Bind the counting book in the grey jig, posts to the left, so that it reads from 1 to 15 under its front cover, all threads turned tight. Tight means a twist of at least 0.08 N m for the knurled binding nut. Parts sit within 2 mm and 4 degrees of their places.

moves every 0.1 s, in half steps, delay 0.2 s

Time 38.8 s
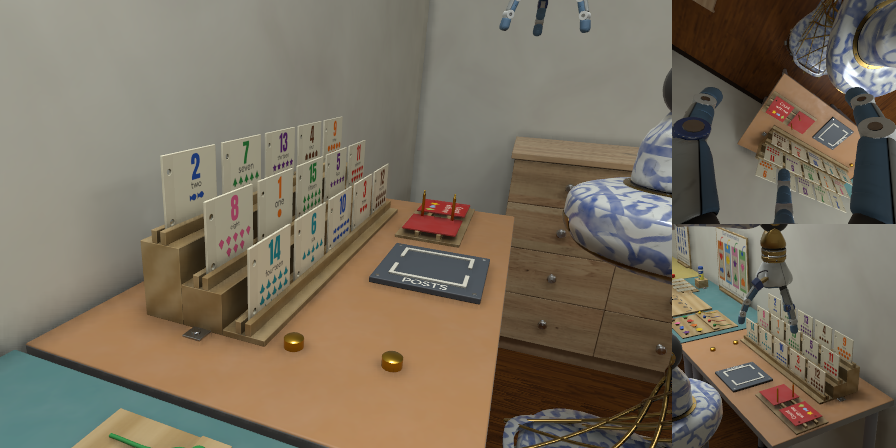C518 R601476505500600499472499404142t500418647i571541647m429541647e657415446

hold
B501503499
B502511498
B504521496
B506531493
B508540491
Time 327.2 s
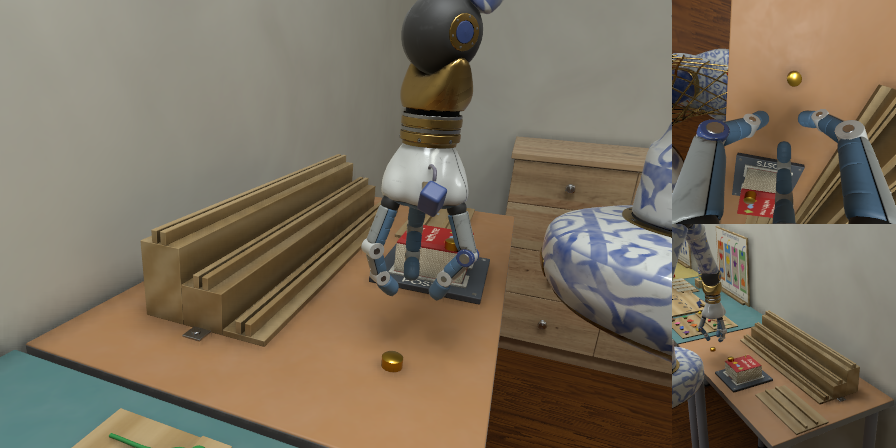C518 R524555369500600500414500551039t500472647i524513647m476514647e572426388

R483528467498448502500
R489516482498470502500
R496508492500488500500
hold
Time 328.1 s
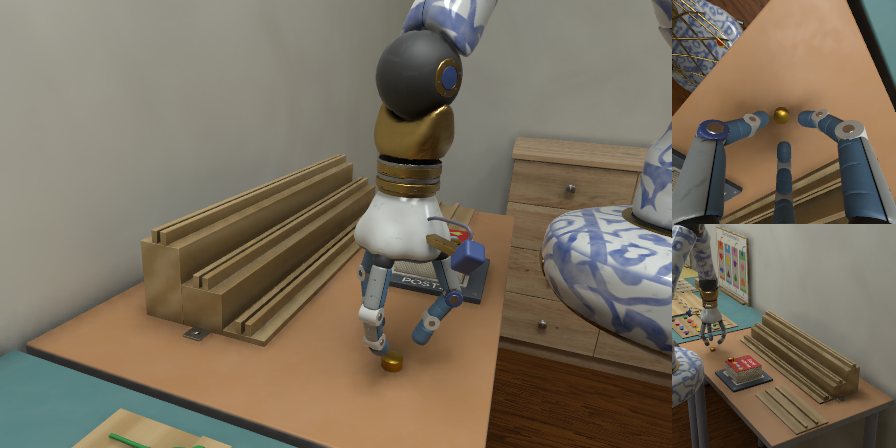C518 R519563360500600500400500502039t500472647i524513647m476514647e560435386

R504522502t500501500i498499500m501499500
R504522500t500505499i494497498m506497498
R502522500t500500501i502501501m498501501
R502522500t500503499i497498499m503498499
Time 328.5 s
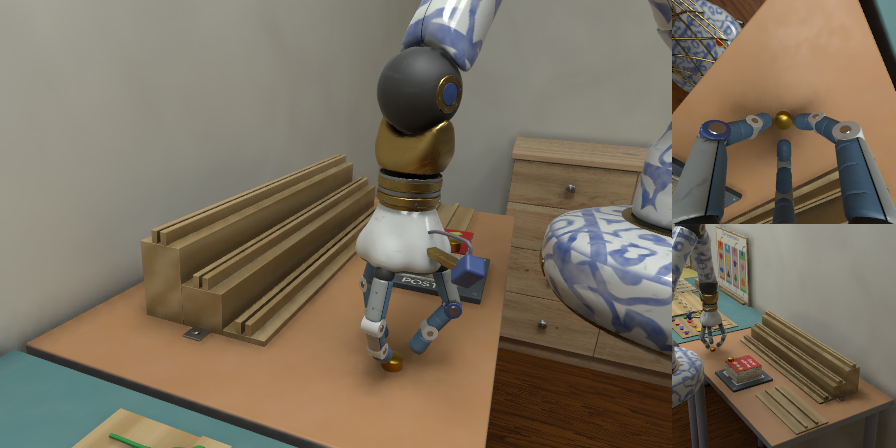C518 R520568360500600500400500503031t500475646i519511645m480512645e558437385

R500512500t500498501i503502502m497501502
R500504500
Ri503502501
Rt500504500i496498500m504498500
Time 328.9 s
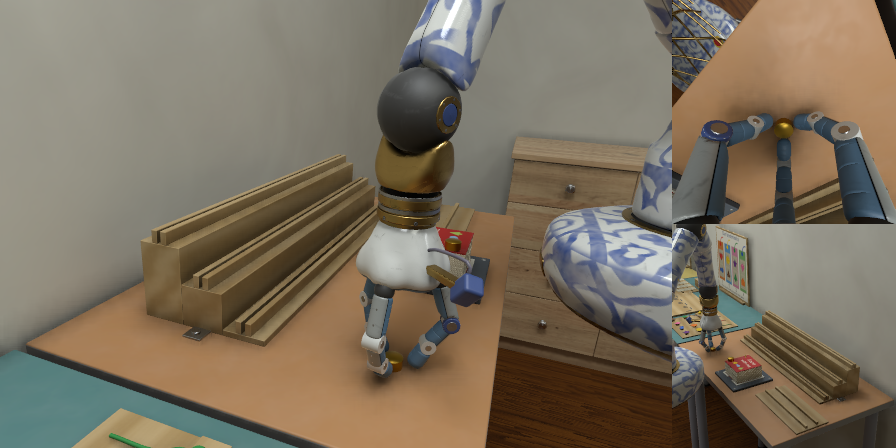C518 R520571360500600500400500503031t500476646i520512646m479512646e557439384

hold
Rt500505500
Rt500504500i497498500m504498500
Rt500503499i496498498m504498498
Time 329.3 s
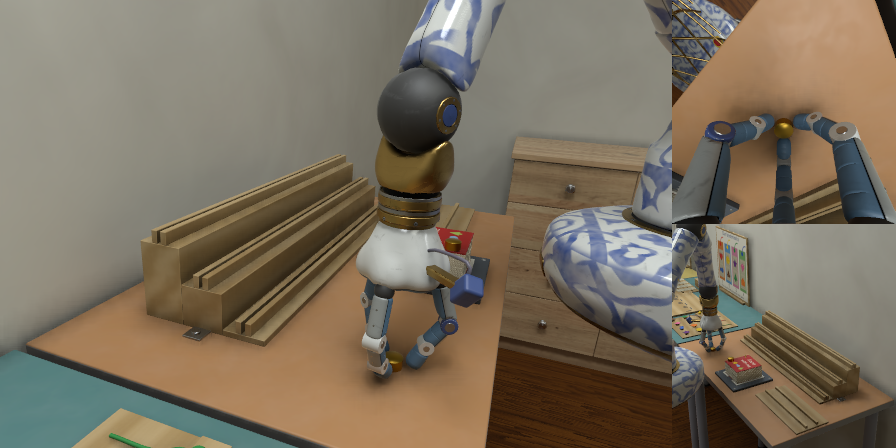C518 R520571360500600500400500503025t500479646i517510647m482510646e557439384

Rt500501500i499499500m501499500
Rt500503499i496498499m503498499
Rt500508497i491494496m509495496
Rt500512494i485491491m516491491
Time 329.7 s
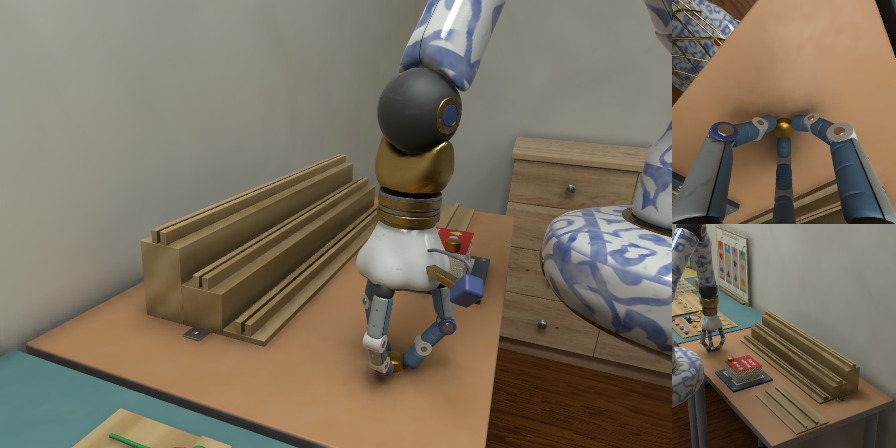C518 R520571360500600500400500503020t500482646i515509646m484509646e557439384

Rt500512494i485491491
Ri486492492
hold
Rm514491492
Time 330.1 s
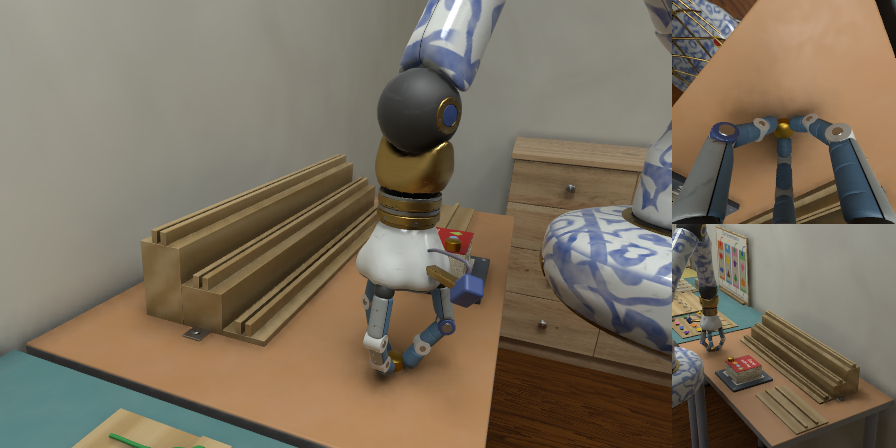C518 R520571360500600500400500503017t500483646i514508646m485509646e557439384

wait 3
R502472508500488500500e513484523
R503446516500472500500
R505444532500446502500
R508452544500422500500
R510456552502410500500
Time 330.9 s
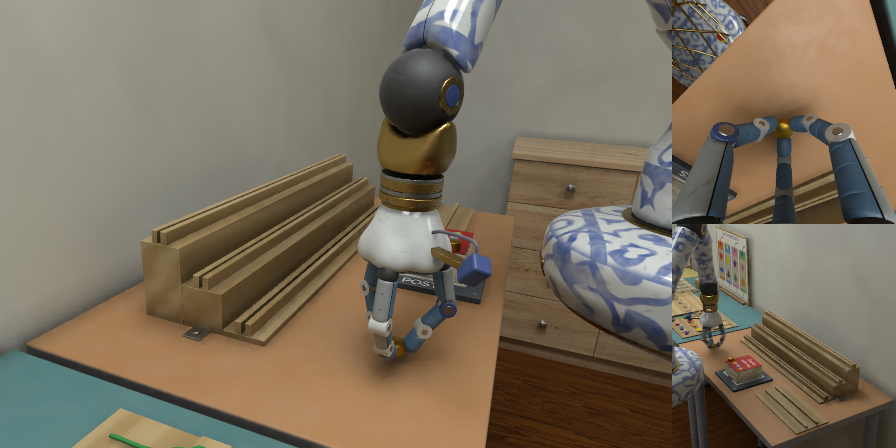C518 R520565361500600500400500493017t500483646i514508646m485509646e559436388

R510458554502408500500
R512464554502408500500
R512470560502408500500
R513480570502408500500
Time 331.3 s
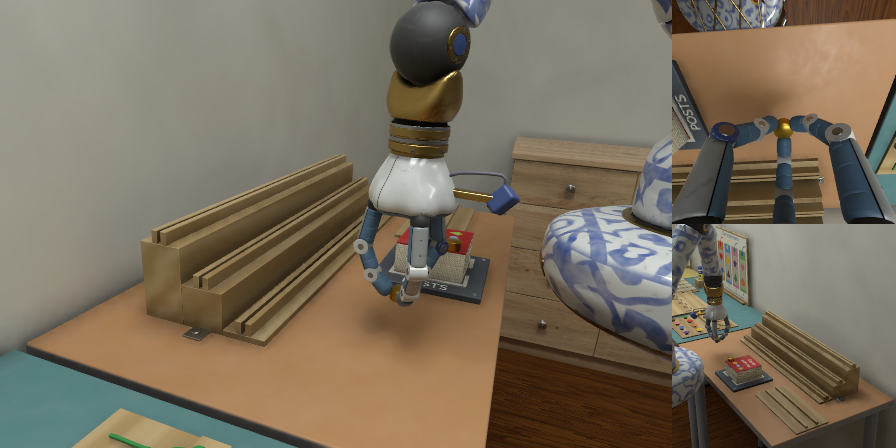C518 R523555371500600500424500435017t500483646i514508646m485509646e567430400

R515490575502410498500
R515498581502408498500i486493492m514490492e527504567
R517500583502408500500e529506569
R517500585502408500500e533508567
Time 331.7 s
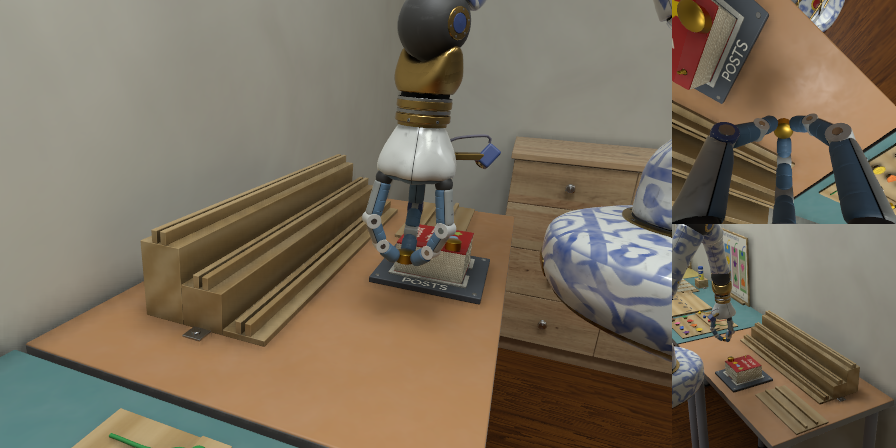C518 R526551386500600500482500402017t500483646i514508646m485509646e574428413

R517502583504410500500e535510563
R515502573502422500500
R512500560502436500500
R508500538502460500500
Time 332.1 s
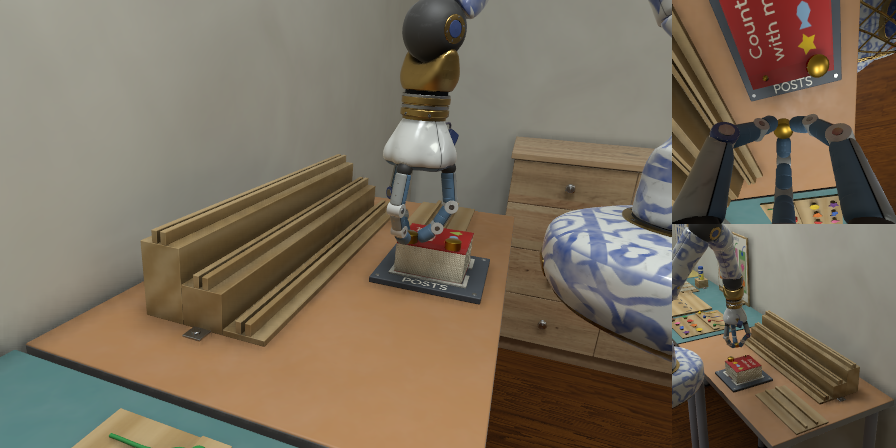C518 R530551406500600500556500417017t500483646i513508645m485508646e583430431

R505500518502480500500
hold
R500500500
hold
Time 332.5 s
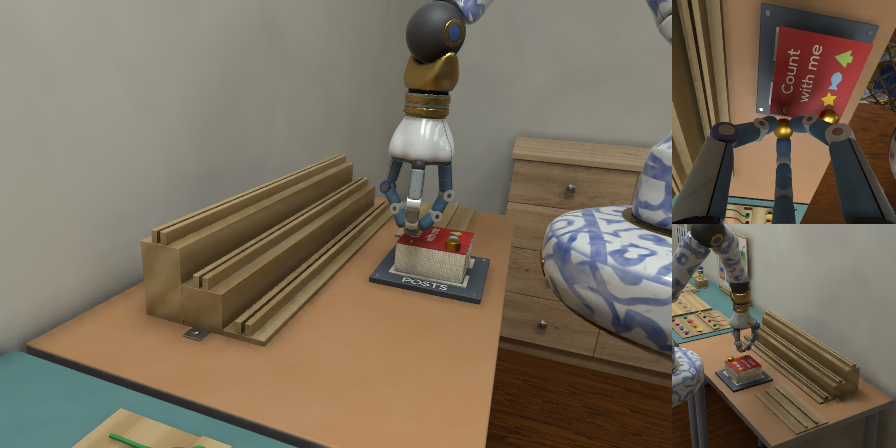C518 R532551412500600500575500434017t500483646i513508645m485508646e586431434

hold
hold
R502504506
R505510514
R505512514
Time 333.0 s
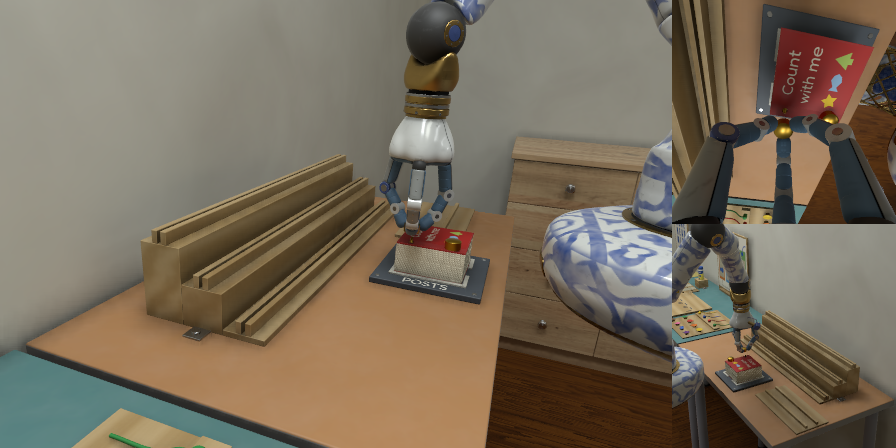C518 R532551412500600500575500434017t500483646i513508645m485508646e586431434

R502512510
R500512506
R500512502
hold
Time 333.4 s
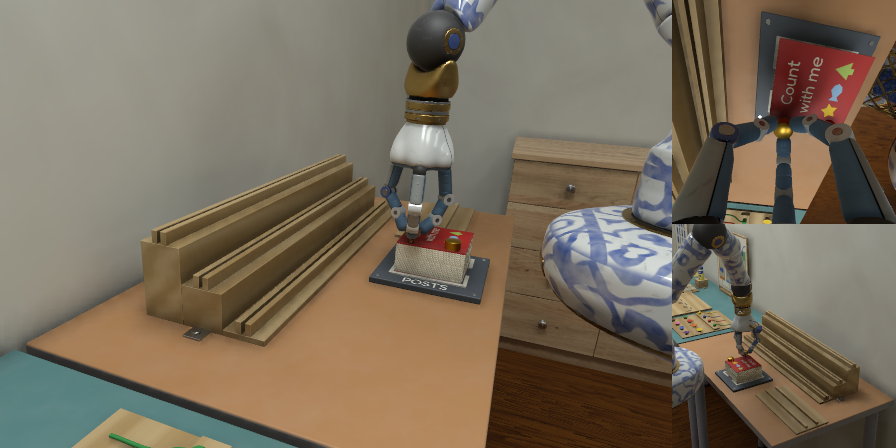C518 R532554415500600500575500434017t500483646i513508645m485508646e585432436

R500502500i487492493
hold
hold
R500500500500548500500
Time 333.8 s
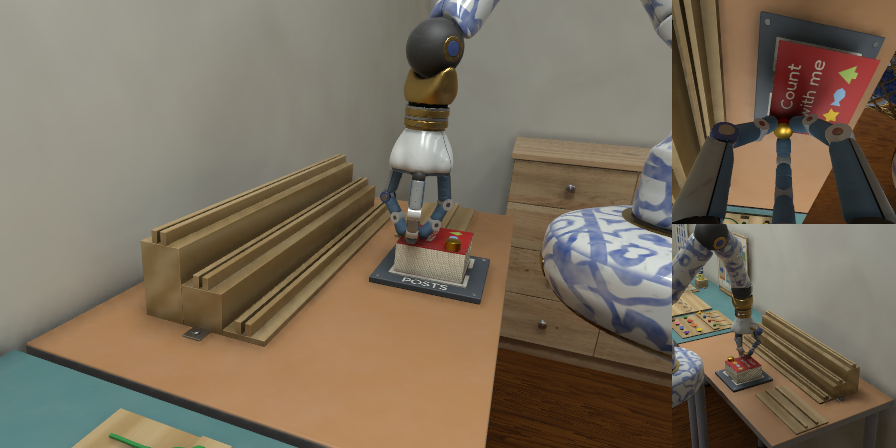C518 R532555415500600500575500434017t500483646i513508645m485508646e584433436

R502500500498596500500
R500500500498614500500
R500500500498616500500
R500500500498616500500
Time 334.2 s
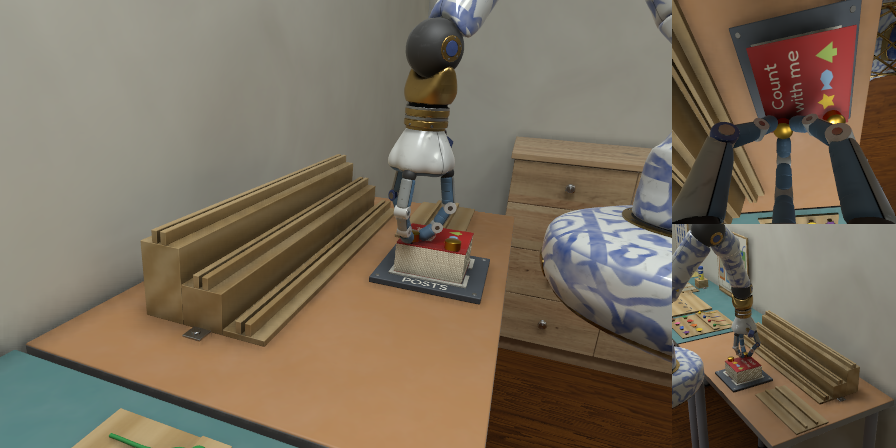C518 R533555415500600500538500408017t500483646i513508645m485508646e584431433

R502500500500616500500
R502500502500616500500
R502500500498616500500
R500500500498614500500
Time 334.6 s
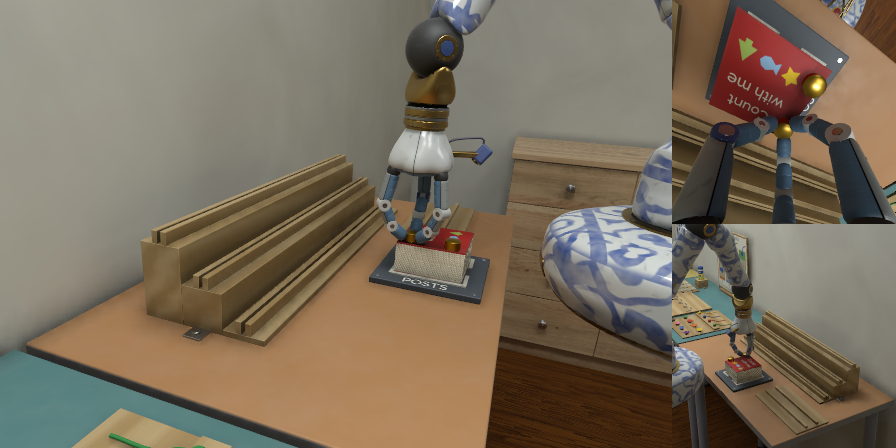C518 R532555415500600500453500411017t500483646i513508645m485509646e582428424

R502500500498614500500
R502500500500616500500
R502500502500616500500
R502500502498616500500
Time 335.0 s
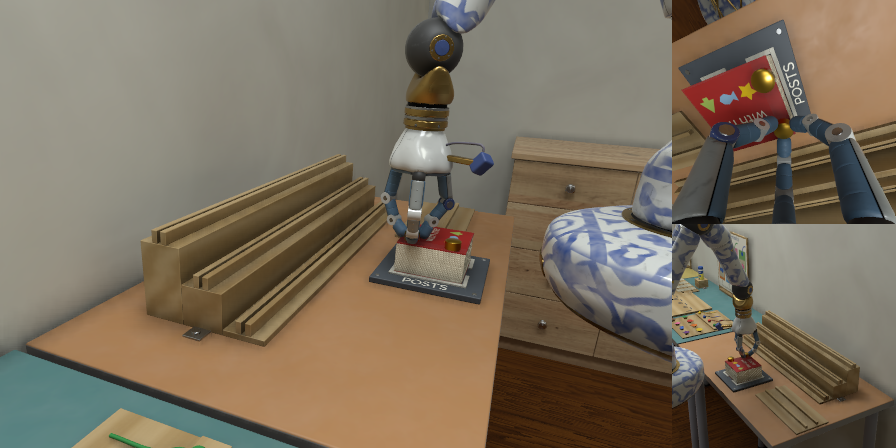C518 R532555416500600500401500489017t500483645i514508646m485509646e579425415

R502500502498616500500
R502500500498616500500
R502500500500616500500
R502500500500614500500
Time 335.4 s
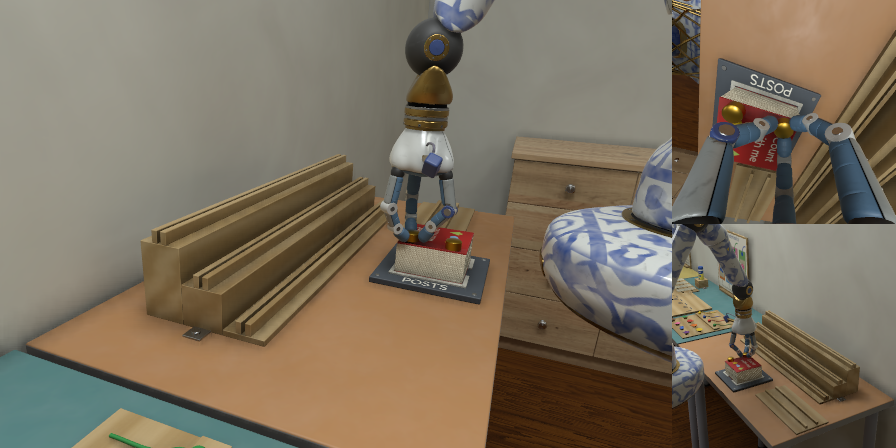C518 R532555416500600500421500561017t500483645i514508646m486509646e578425410

R502500500498614500500m513489492
R502500500498616500500e495500482
R502500500498608500500t500508496i489495494m510491494
R502500500500568500500t500503499i496498499m504497499
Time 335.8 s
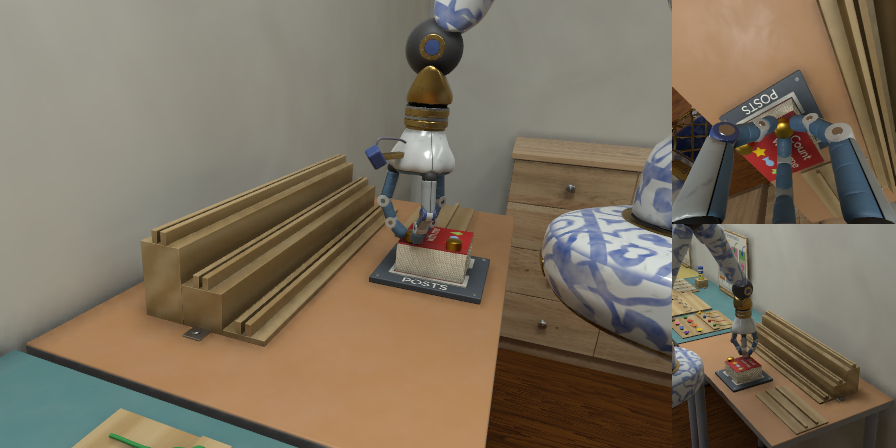C518 R532555416500600500496500600017t500483646i514508646m486509646e577424404

Rt500499500i501500500m500501500
Ri501501500m499501500
Rt500499500i501501500m498501500
Rt500498500i501501500m498501500
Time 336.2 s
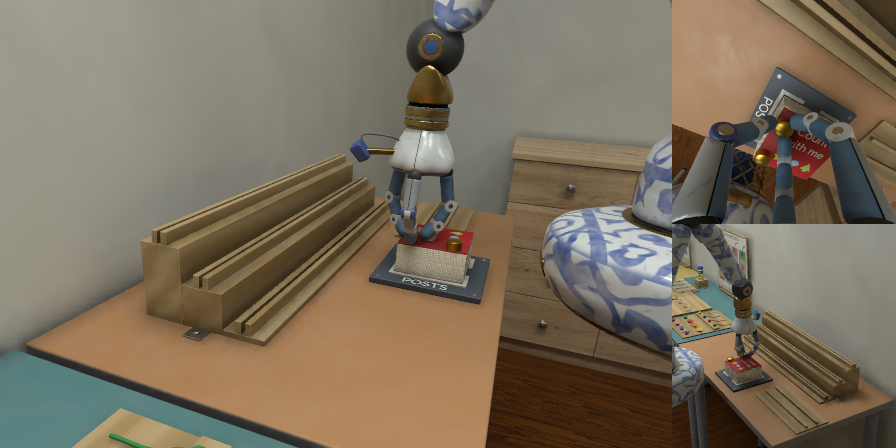C518 R533555416500600500536500593021t500481646i517508646m484510646e576424402

Rt500497500i502502500m497502500
hold
Ri503502500m498501500
Rt500499500m498500500
Rt500499500m498500500
Rt500498500i501501500
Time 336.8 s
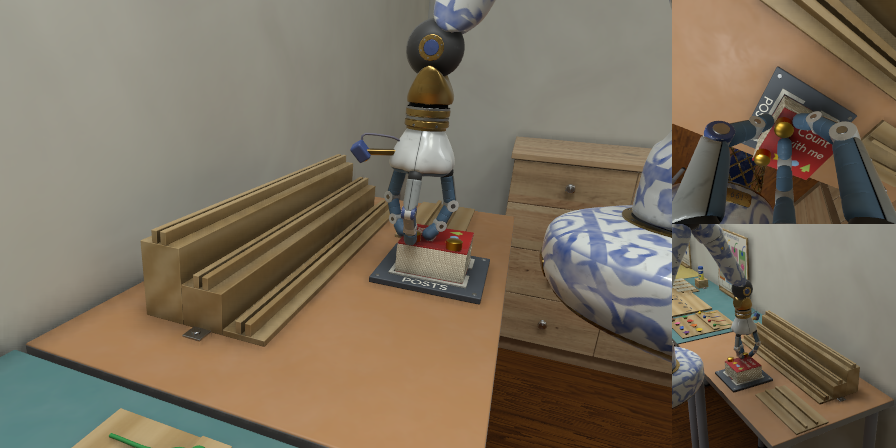C518 R533555416500600500536500593029t500478646i520511646m481511646e576424402

hold
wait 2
R498500500500452500500
R498500500500404500500
R498500500502386500500
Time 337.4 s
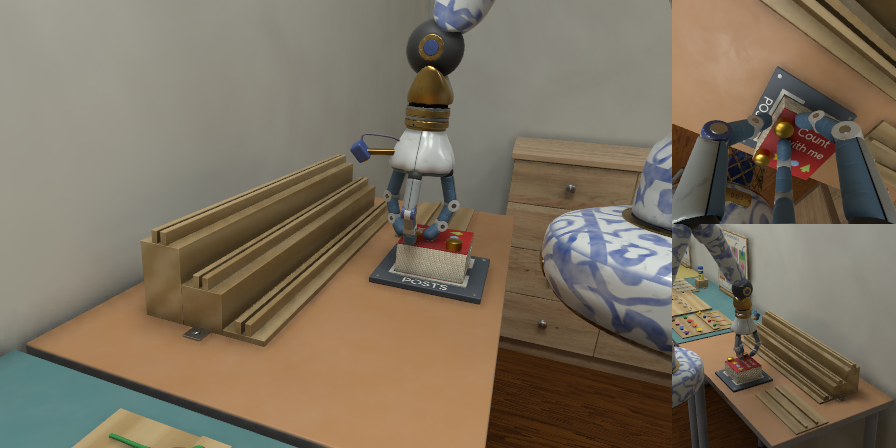C518 R533555416500600500532500595031t500476646i521512647m480512646e576424402

R500498500502384500500
R500498500500384500500
R500500502500384500500
R500500500502386500500
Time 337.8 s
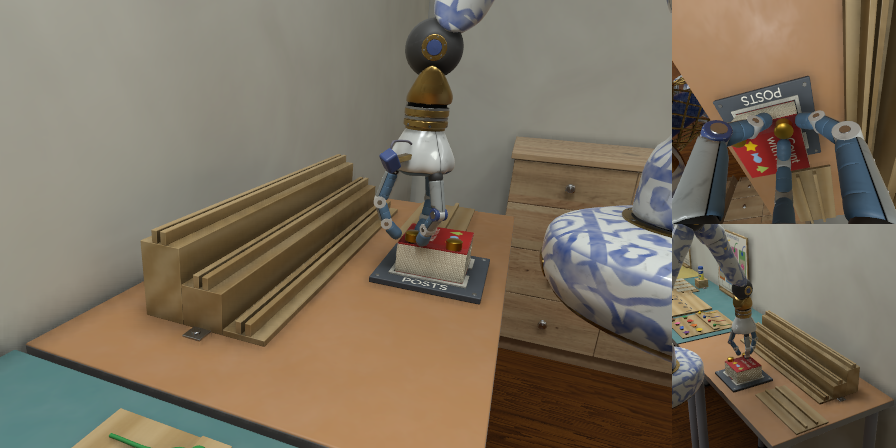C518 R532555416500600500440500580031t500476646i521512647m480512646e578425408

R500500500502386500500
R500500500502384500500e507504536
R500500500500384498500
R500498500500386498500
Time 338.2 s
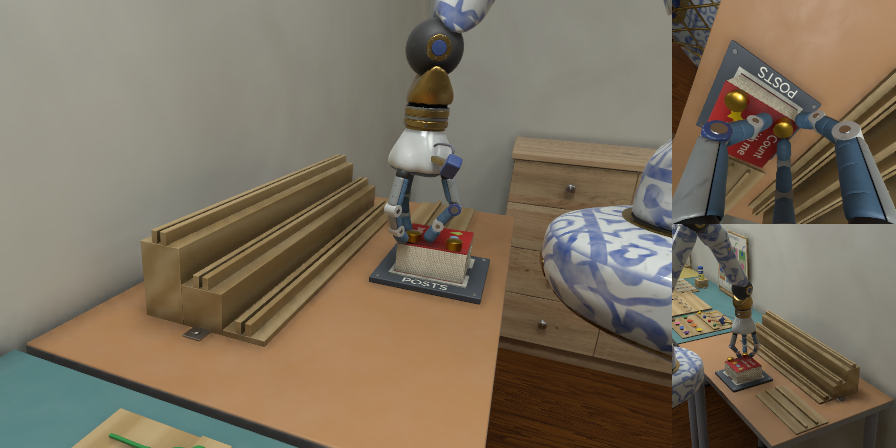C518 R532555416500600500401500517031t500476646i521512647m480512646e579425412

R500500500502386500500
R500500500502384500500
R500500500502384500500
R500500502500386500500
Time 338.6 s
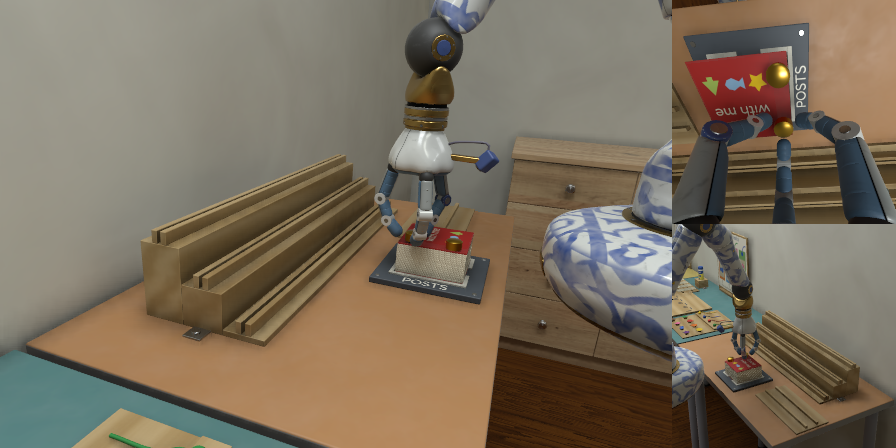C518 R532555415500600500431500427031t500476646i521512647m480512646e581427421

R502498500500386500500
R502498500502384500500
R500500500502384500500
R500500500502386498500e508522546
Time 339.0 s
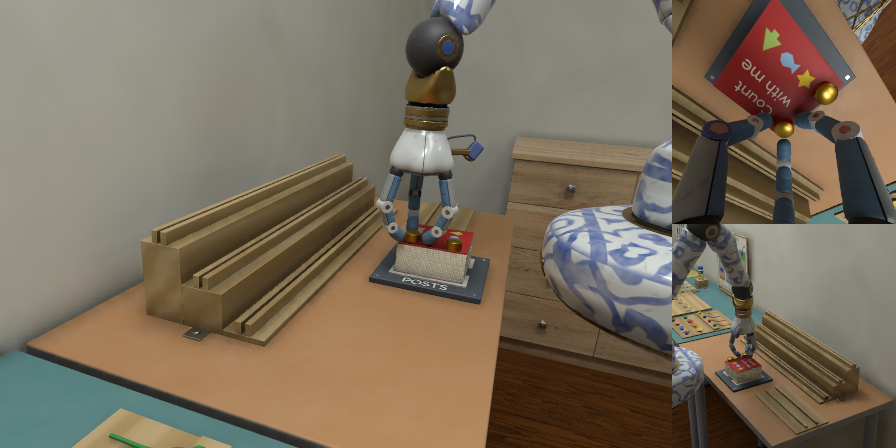C518 R533555415500600500512500401031t500476646i521512647m480512646e583429428

R500500500502394500500t500502500i498499500m501499500
R500500500500432500500t500504500i496498500m503498500
Ri496498500
Rt500504500i496498500m503498500
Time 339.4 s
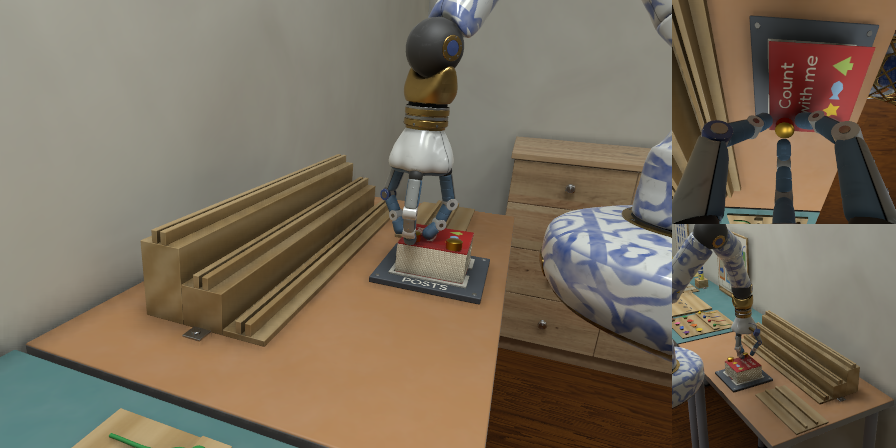C518 R533555415500600500572500431029t500477646i520511647m480511646e584432435

Rt500502500i499500500m501500500
Rt500503499i495497498m504498499
Ri494497497m505498498
Rt500502499i495497498
Rm503499499
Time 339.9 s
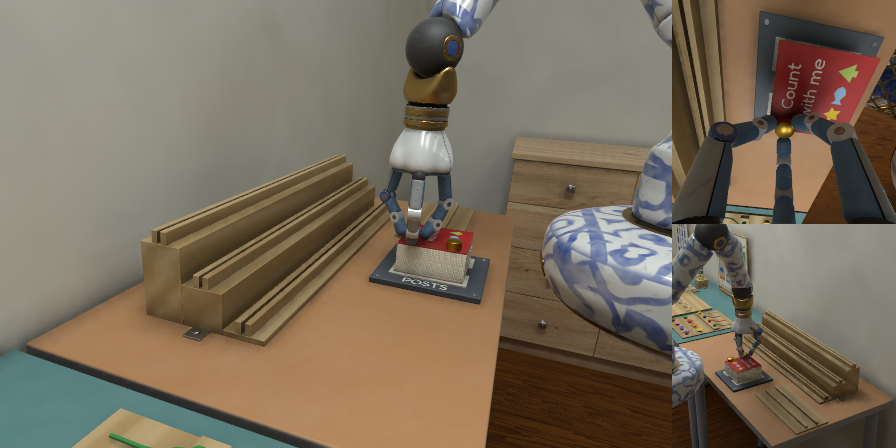C518 R533555415500600500575500434020t500482646i515509646m484509646e584433436

Ri496498499
R500500500500508500500
R500500500500546500500
R500500500500590500500t500501500i496498498m503498499
R498498500500610502500
R498498500498614502500i495499498m503497499
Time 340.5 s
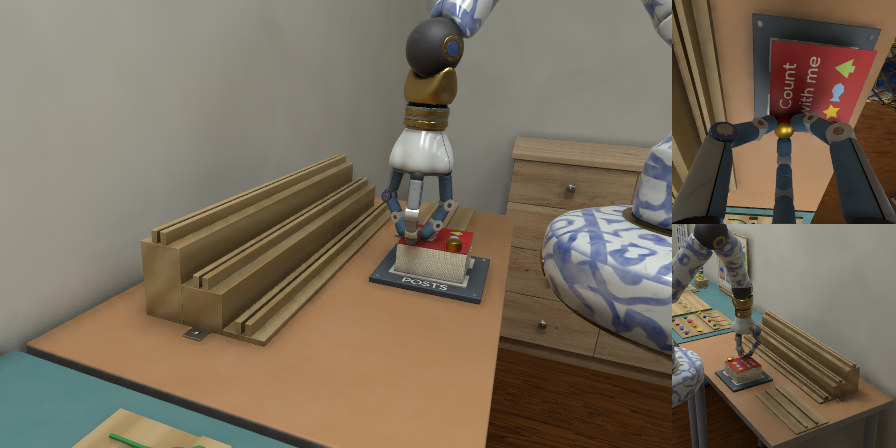C518 R533555415500600500565500424020t500482645i515508646m484510646e584432435

R500500500498614500500t500502499
R500500500498614500500t500503499m503496498
R500498500498614500500m504496498
R500498500498614500500i495500498
